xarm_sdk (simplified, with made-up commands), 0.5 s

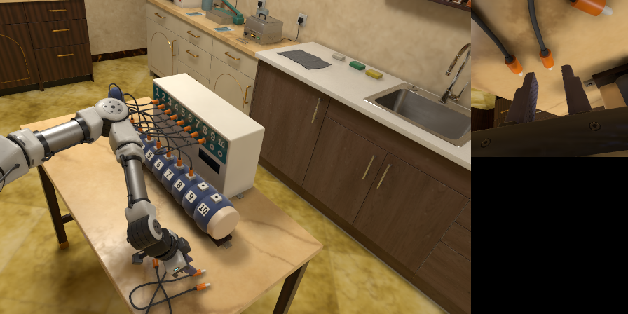R 630 -281 854, 53 -14 -84, 28 96 2, 29. Base. Camera 267 -742 1687, 58 56 -59, 75 -64 13
arm.set_servo_cartesian([630.1, -281.3, 854.3, 178.9, 33.0, 163.1])
arm.set_gripper_position(227)
base.move(0.0, 0.0, 0.0)

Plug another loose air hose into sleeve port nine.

arm.set_servo_cartesian([639.5, -286.3, 825.5, 179.1, 35.5, 163.2])
arm.set_gripper_position(180)
